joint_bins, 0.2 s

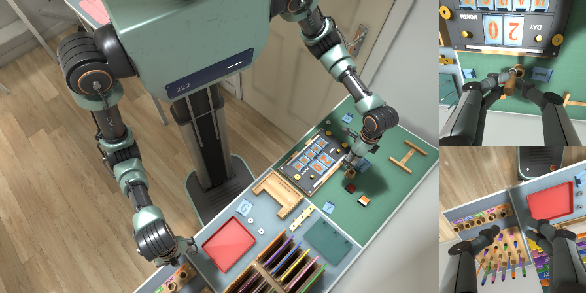R joints -5 11 113 12 -108 -85, 385 -278 200, 0 0 -100, 0 100 0, 43, tips 0 -31 146, 12 30 147, -12 30 147. L joints -14 35 97 38 -79 -71, 360 400 115, 5 -7 -100, -26 96 -8, 5, tips 0 11 144, 12 -12 146, -12 -9 146. Torso joints 910. Base. Camera 591 -154 1069, -48 15 -87, 45 89 -10

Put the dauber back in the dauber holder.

128 128 128 128 128 128 87 128 128 128 128 128 128 128 128 128 137 126 109 129 134 117 0 128 128 128 128 128 128 128 128 128 128 128 128 128
